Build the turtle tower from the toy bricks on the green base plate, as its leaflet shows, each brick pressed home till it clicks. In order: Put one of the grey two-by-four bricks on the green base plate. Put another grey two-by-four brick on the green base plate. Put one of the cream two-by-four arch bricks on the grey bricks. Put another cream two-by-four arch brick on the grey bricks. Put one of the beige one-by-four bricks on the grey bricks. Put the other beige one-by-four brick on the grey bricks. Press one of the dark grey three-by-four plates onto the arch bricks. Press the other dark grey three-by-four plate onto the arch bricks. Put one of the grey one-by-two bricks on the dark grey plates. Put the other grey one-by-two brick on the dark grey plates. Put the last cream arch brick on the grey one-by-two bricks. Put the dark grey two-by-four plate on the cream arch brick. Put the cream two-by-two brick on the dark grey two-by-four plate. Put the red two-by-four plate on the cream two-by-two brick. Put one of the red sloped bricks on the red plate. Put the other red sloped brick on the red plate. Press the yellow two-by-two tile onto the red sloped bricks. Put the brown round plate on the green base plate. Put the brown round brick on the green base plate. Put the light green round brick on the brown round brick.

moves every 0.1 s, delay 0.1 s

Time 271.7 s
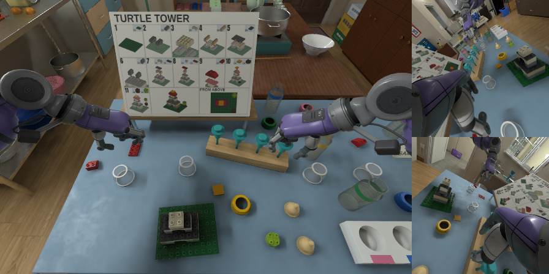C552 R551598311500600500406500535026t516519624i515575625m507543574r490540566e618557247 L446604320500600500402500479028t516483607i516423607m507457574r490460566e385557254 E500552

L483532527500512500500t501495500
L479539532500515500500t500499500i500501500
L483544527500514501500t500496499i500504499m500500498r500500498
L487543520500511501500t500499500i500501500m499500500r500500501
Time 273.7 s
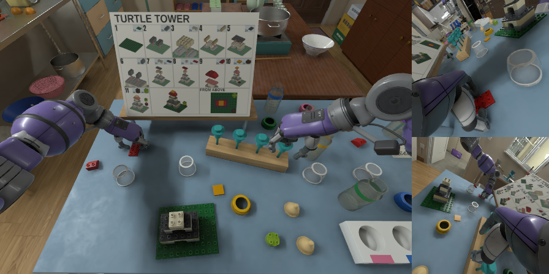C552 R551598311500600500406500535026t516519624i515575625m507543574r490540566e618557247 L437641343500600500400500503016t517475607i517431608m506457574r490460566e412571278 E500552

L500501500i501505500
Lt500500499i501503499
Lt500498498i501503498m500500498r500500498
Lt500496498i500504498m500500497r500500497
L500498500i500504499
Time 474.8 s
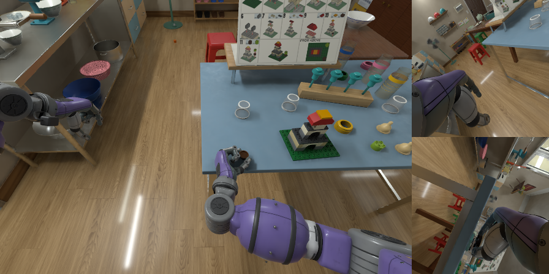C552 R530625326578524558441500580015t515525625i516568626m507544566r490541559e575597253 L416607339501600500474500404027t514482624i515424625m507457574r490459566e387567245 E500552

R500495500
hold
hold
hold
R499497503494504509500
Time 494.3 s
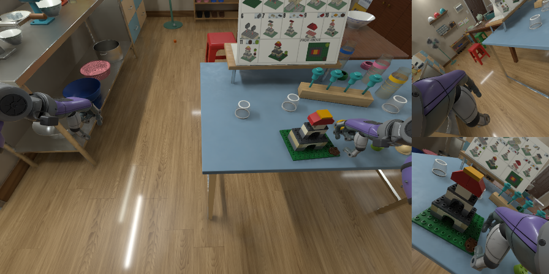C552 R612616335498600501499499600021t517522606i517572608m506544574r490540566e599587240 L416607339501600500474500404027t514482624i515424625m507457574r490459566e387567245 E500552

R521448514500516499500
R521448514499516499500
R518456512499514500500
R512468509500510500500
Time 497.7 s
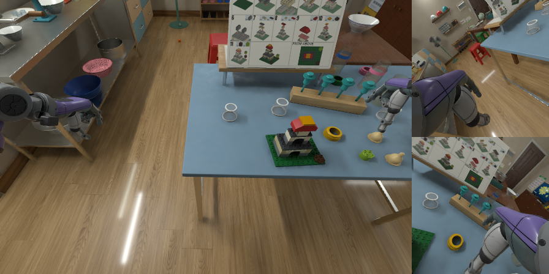C552 R621593341499600500524500597072t515488623i515606624m506544574r490540566e604577251 L416607339501600500474500404027t514482624i515424625m507457574r490459566e387567245 E500552

B504468511
B504467511
B504466511
B504465512
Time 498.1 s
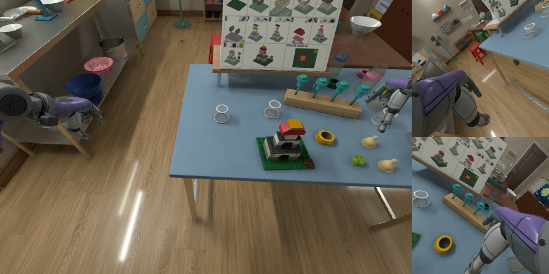C552 R621593341499600500524500597072t515488623i515606624m506544574r490540566e604577251 L416607338501600500474500404027t514482624i515424625m507457574r490459566e387567245 E500552

B505463512
B505462513
B505461513
B504461513
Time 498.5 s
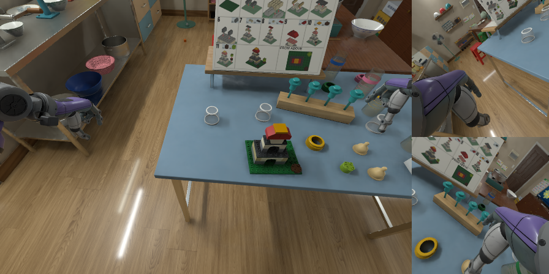C552 R621593341499600500524500597072t515488623i515606624m506544574r490540566e604577251 L416607338501600500474500404027t514482624i515424625m507457574r490459566e387567245 E500552

B504460513
B505460514
B505459514
B505458514
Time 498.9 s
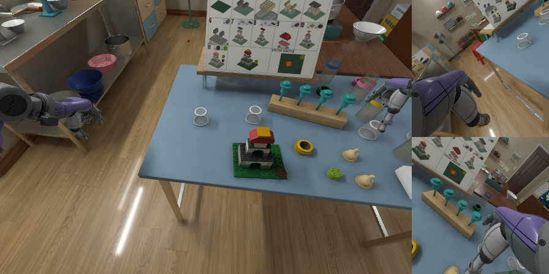C552 R621593341499600500524500597072t515488623i515606624m506544574r490540566e604577251 L416607339501600500474500404027t514482624i515424625m507457574r490459566e387567245 E500552

B505458513
B506458514
B505459514
B505459514
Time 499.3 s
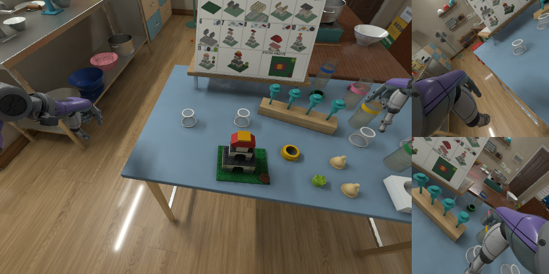C552 R621593341499600500524500597072t515488623i515606624m506544574r490540566e604577251 L416607338501600500474500404027t514482624i515424625m507457574r490459566e387567245 E500552

B505459514
B505459514
B505459513
B505460513
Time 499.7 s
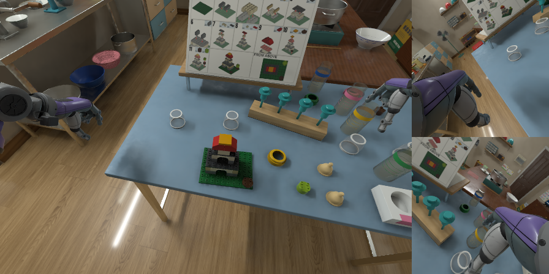C552 R621593341499600500524500597072t515488623i515606624m506544574r490540566e602577251 L416607339501600500474500404027t514482624i515424625m507457574r490459566e385567245 E500552

B505462513
B504462513
B504462512
B504464512
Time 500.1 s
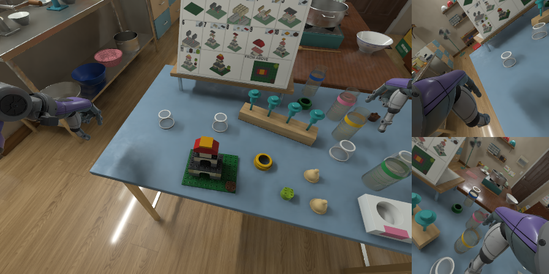C552 R621593341499600500524500597072t515488623i515606624m506544574r490540566e604577251 L416607339501600500474500404027t514482624i515424625m507457574r490459566e387567245 E500552

B505466512
B504466512
B504468510
B504470510
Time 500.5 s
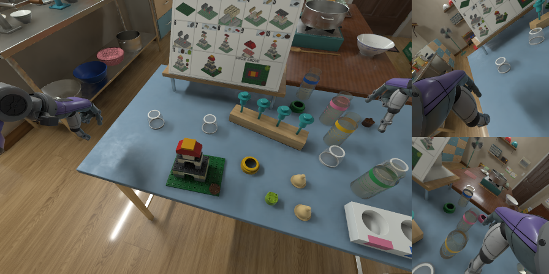C552 R621593341499600500524500597072t515488623i515606624m506544574r490540566e604577251 L416607338501600500474500404027t514482624i515424625m507457574r490459566e386567245 E500552

B504471510
B503473509
B503474508
B503476508
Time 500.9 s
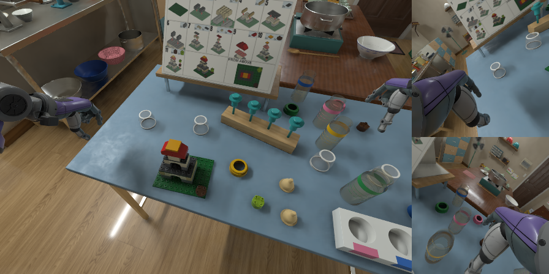C552 R621593341499600500524500597072t515488623i515606624m506544574r490540566e603577251 L416607339501600500474500404027t514482624i515424625m507457574r490459566e386567245 E500552

B502478508
B502480507
B502482506
B502484505
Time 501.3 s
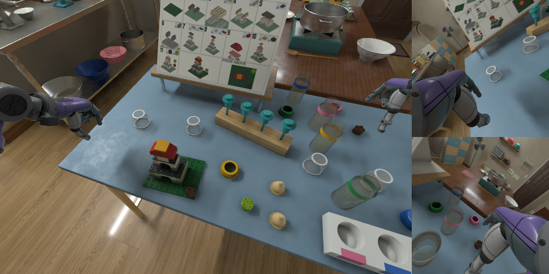C552 R621593341499600500524500597072t515488623i515606624m506544574r490540566e604577251 L416607339501600500474500404027t514482624i515424625m507457574r490459566e387567245 E500552

B502486504
B501489504
B501491503
B501493503
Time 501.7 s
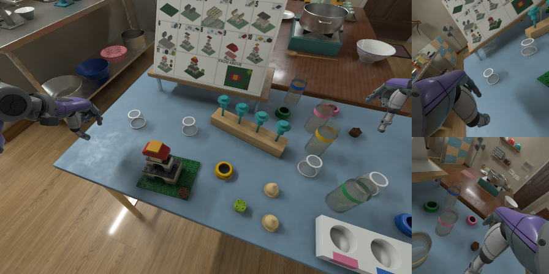C552 R621593341499600500524500597072t515488623i515606624m506544574r490540566e604577251 L416607339501600500474500404027t514482624i515424625m507457574r490459566e387567245 E500552

B501495502
hold
hold
hold
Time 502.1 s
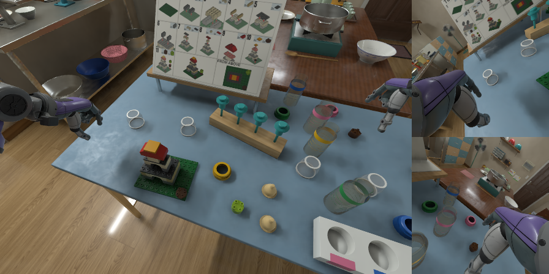C552 R621593341499600500524500597072t515488623i515606624m506544574r490540566e604577251 L416607339501600500474500404027t514482624i515424625m507457574r490459566e387567245 E500552

hold
hold
R505509504500504500500t500502501i500497501
R510519508500508500500t500508502i500492502
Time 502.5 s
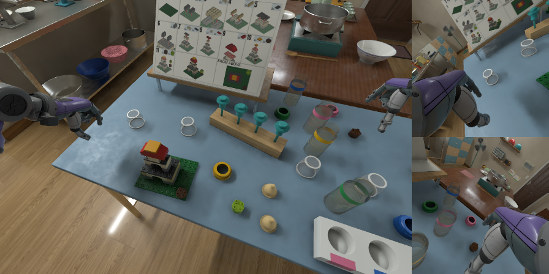C552 R622594342499600500526500597072t515488623i515606624m506544574r490540566e604577252 L416607339501600500474500404027t514482624i515424625m507457574r490459566e387567245 E500552

R516531513500513500500t500511501i500489501
R521537515500517499500t500507501i500492501
R520538515500517499500t500504500i500495500
R518533514500515499500i500497500
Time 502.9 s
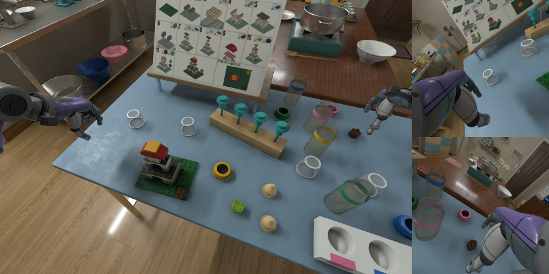C552 R629608347499600500546500589057t515498625i515595625m506544574r490540566e599579256 L416607339501600500474500404027t514482624i515424625m507457574r490459566e387567245 E500552

R514526511500511499500t500506501i500492501m500500499r500500499
R510517507500508499500t499500500i499500500m500500501r500500501
R505509504t500501500
Rt500499499i500504499m500500501r500500501
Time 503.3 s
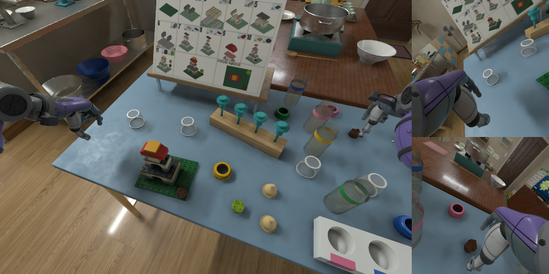C552 R634617350499600499556501583053t515500625i515593626m506544575r490540566e596579260 L416607339501600500474500404027t514482624i515424625m507457574r490459566e387567245 E500552

hold
hold
Rt500502500i500497500
R500501500t500507500i500491500
Rt500512500i500486500
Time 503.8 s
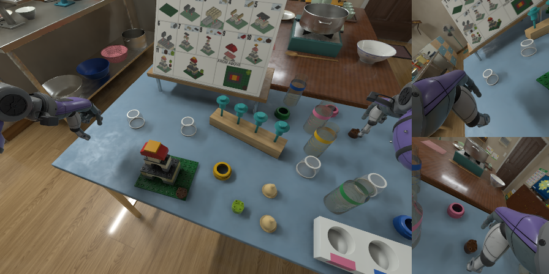C552 R634617351500600500556500583052t515501624i515592625m506544575r490540566e596579260 L416607339501600500474500404027t514482624i515424625m507457574r490459566e387567245 E500552

Rt500512500i500487500
Rt500510500i500494500
R500502500t500503500i500496500
R501507500t500502500
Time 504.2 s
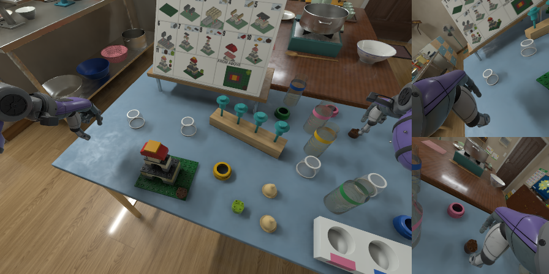C552 R634617351500600500556500583032t515515624i515578625m506544575r490540566e596579260 L416607339501600500474500404027t514482624i515424625m507457574r490459566e387567245 E500552

R501512500t500498500i500499500
R500515500t500504500i500495500m500500499r500500499
R500516500t500502500i500498500
R500514500t500505500i500496500
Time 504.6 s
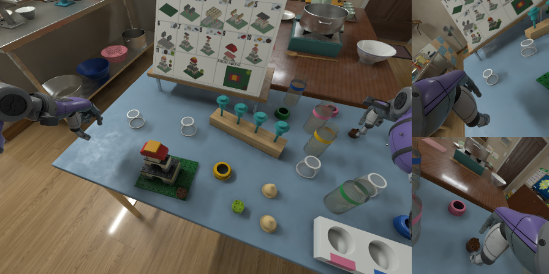C552 R634623351500600500556500583028t515516624i515574625m506544574r490540566e595580260 L416607339501600500474500404027t514482624i515424625m507457574r490459566e387567245 E500552

R500510500t500505500i500496500
R500506500m500500501
Rt500504500i500496500
Rt500505500i500496500
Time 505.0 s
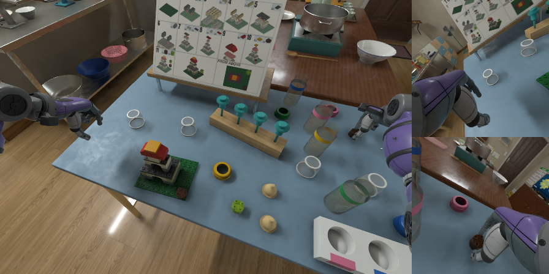C552 R634626351500600500556500583022t516521625i515571625m506544574r490540566e595580260 L416607339501600500474500404027t514482624i515424625m507457574r490459566e387567245 E500552

Ri500496500
R500498500t500505500i500496500
R500495500t499500500i499500500
R500491500t500507498i501493498m500500499
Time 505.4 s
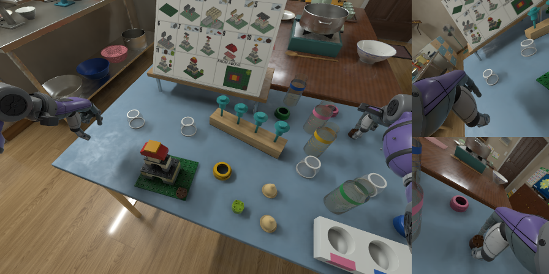C552 R634625351500600500556500583017t516524625i515568626m506544574r490540566e595580260 L416607339501600500474500404027t514482624i515424625m507457574r490459566e387567245 E500552

R500487500t501514496i502486496m500500497r500500497
R501484500t502519495i503482495
R501484500m500500497r500500497
R500489500m500500497r500500497
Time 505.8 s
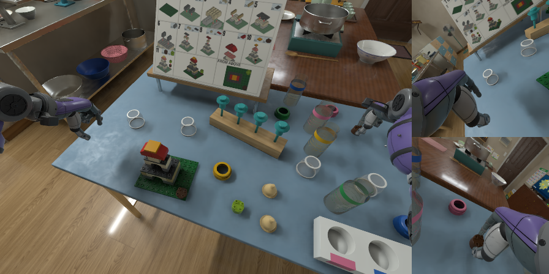C552 R634619351500600500556500583015t515526624i516567625m506544572r490540563e596579260 L416607339501600500474500404027t514482624i515424625m507457574r490459566e387567245 E500552

Rm500500497
Rm500500497r500500497
hold
R499498500m500500497r500501497
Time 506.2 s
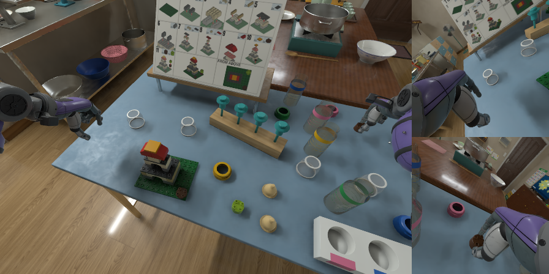C552 R634618351500600500556500583015t515526624i516567625m506544568r490540559e596579260 L416607339501600500474500404027t514482624i515424625m507457574r490459566e387567245 E500552

R493486498501497500500
R486472497501493500500
R478457495500489500500m500500497r500501498
R470450493500486500500
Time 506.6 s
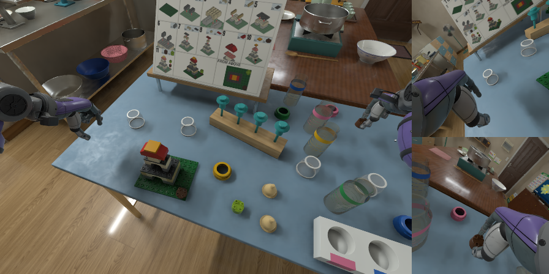C552 R628607349500600501549499587015t515526624i516567625m506544565r490541557e598579258 L416607339501600500474500404027t514482624i515424625m507457574r490459566e387567245 E500552

R461449491500484500500
R452457490500484501500m500501499r500502499
R444469488499485501500
R438482487499485501500
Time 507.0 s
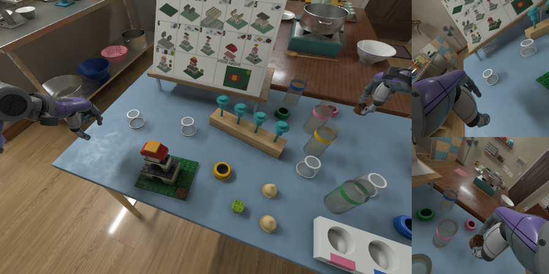C552 R610589345501600501528499596015t515526624i516567625m506545563r490543555e599578257 L416607339501600500474500404027t514482624i515424625m507457574r490459566e387567245 E500552

R435493486499484501500
R435498486500484501500
R434500486500484501500
R434501486499485501500
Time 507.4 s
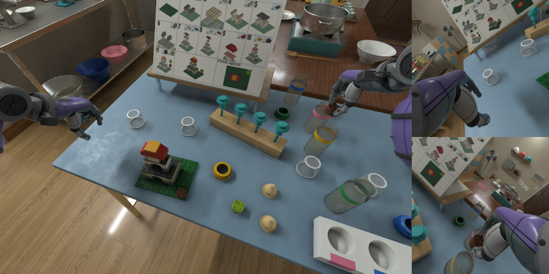C552 R579587339500600501503499600015t515526624i516567625m506545563r490544555e595583256 L416607339501600500474500404027t514482624i515424625m507457574r490459566e387567245 E500552

R433501486499484501500
R434500486500484501500
R434500486500485501500
R434500486500485501500
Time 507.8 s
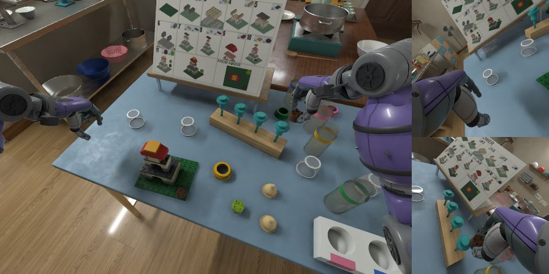C552 R555588334500600501484499599015t515526624i516567625m506545563r490544555e587587259 L416607339501600500474500404027t514482624i515424625m507457574r490459566e387567245 E500552

R435503487500484501500
R436506487499484501500
R437513486499485501500t503518495
R438519486500485501500
